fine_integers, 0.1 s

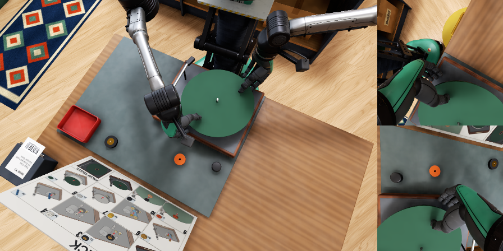R 567 50 942, -53 39 -75, 60 -44 -66, 50, tips 15 14 124, 21 79 125, 4 79 125, -12 80 122, -28 82 109. L 385 168 940, 59 -33 -73, 65 -35 68, 49, tips 15 -15 125, 21 -79 126, 4 -80 126, -12 -80 122, -28 -82 109. Base. Camera 745 163 1588, -25 -18 -95, -40 92 -6
56671,5015,94232,-21966,-11081,4211,4975,1508,1436,12426,2098,7903,12546,422,7921,12527,-1240,8037,12182,-2761,8204,10904,38472,16809,94026,21083,12524,4813,4931,1526,-1482,12465,2090,-7871,12591,394,-7956,12559,-1249,-7995,12153,-2755,-8199,10910,0,0,0

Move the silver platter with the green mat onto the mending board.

55668,5636,94076,-21971,-11075,4197,4947,1531,1468,12435,2096,7921,12548,413,7840,12479,-1243,8020,12180,-2820,8202,10944,39525,16055,93885,21080,12522,4809,4959,1540,-1460,12468,2086,-7889,12592,393,-7884,12476,-1252,-7977,12151,-2755,-8229,10933,-5,-9,-2
